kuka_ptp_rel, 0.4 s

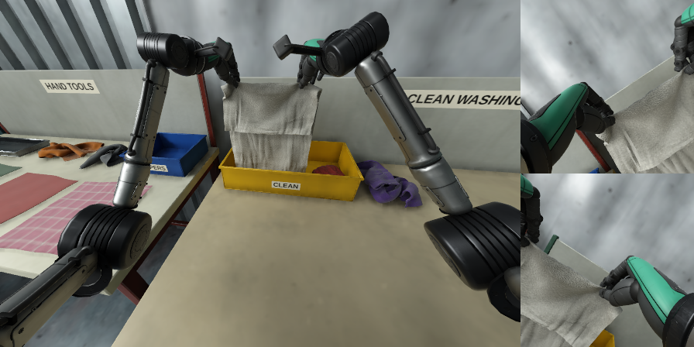R joints 82 15 -36 90 13 -70 37, 709 -52 1187, 67 14 -73, 73 5 68, 0, tips 16 38 125, 21 54 127, 4 52 126, -13 47 121, -28 49 109. L joints 74 14 -15 88 27 -65 8, 723 133 1189, 65 -24 -72, -71 17 -69, 0, tips 15 -36 125, 18 -52 126, 4 -50 126, -13 -47 122, -28 -49 110. Torso joints 191. Base. Head 6 24. Camera 178 9 1253, 81 9 -58, 10 -100 -2

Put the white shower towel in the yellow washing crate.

R: PTP_REL {A1 -3.41, A2 1.36, A3 -1.44, A4 -1.65, A5 -1.00, A6 6.76, A7 0.93}
L: PTP_REL {A1 -3.60, A2 -0.20, A3 -0.03, A4 -2.34, A5 0.51, A6 6.57, A7 -2.05}
L: GRIP(0.0)
